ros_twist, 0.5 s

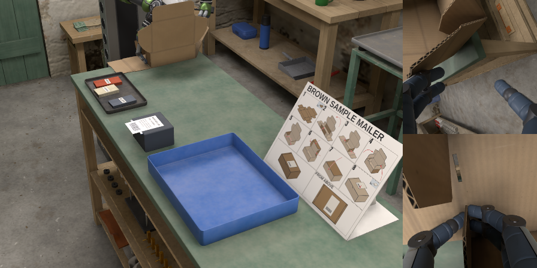R 567 -121 867, 9 -3 -100, 2 100 -2, 0, tips 0 -10 144, 12 4 143, -12 4 143. L 474 200 921, 63 -46 -63, -51 37 -78, 70, tips 0 44 145, 12 -43 147, -12 -43 147. Base. Camera 2642 -865 1878, -76 37 -54, 44 90 0

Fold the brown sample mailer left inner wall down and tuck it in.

right_twist: {linear: {x: 0.002, y: 0.000, z: 0.001}, angular: {x: -0.26, y: -0.01, z: -0.01}}
right_gripper: {position: 0.000}
right_thumb: {thumb_x: 0.000, thumb_y: 0.000, thumb_z: 0.000}
right_index: {index_x: 0.000, index_y: 0.000, index_z: 0.000}
right_middle: {middle_x: 0.000, middle_y: 0.000, middle_z: 0.000}
left_twist: {linear: {x: -0.024, y: 0.003, z: -0.007}, angular: {x: 0.00, y: 0.00, z: 0.06}}
left_gripper: {position: 0.070}
left_thumb: {thumb_x: 0.000, thumb_y: 0.000, thumb_z: 0.000}
left_index: {index_x: 0.000, index_y: 0.000, index_z: 0.000}
left_middle: {middle_x: 0.000, middle_y: 0.000, middle_z: 0.000}
cmd_vel: {linear: {x: 0.000, y: 0.000}, angular: {z: 0.000}}
